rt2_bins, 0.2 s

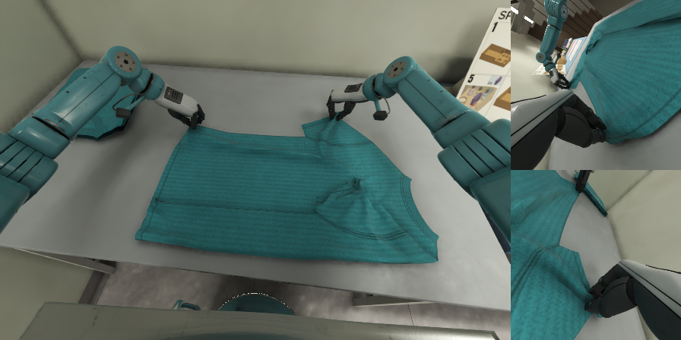R 708 -226 19, 17 -4 -98, 52 86 5, 0, tips 14 37 125, 21 50 126, 4 51 127. L 618 215 45, 26 -2 -97, 6 100 0, 0, tips 12 -37 125, 21 -49 125, 3 -49 126. Base. Head 3 56. Camera 162 4 494, 56 3 -83, 5 -100 0

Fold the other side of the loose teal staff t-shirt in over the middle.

0 128 126 131 129 124 129 255 128 128 128 128 128 128 128 128 128 128 128 128 128 128 128 255 128 128 128 128 128 128 128 128 128 128 128 128 128 128
